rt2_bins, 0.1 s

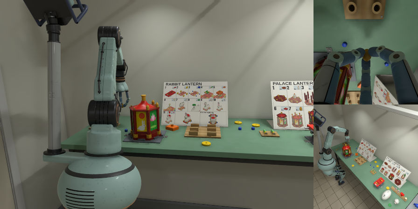R 449 124 949, 1 1 -100, 88 -47 0, 9, tips 0 -10 146, 12 7 145, -12 7 146. Base. Camera -951 -478 1274, 94 25 -21, 25 -97 -4

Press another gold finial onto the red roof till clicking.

0 119 112 135 128 128 128 219 128 128 128 128 128 128 128 128 128 128 128 128
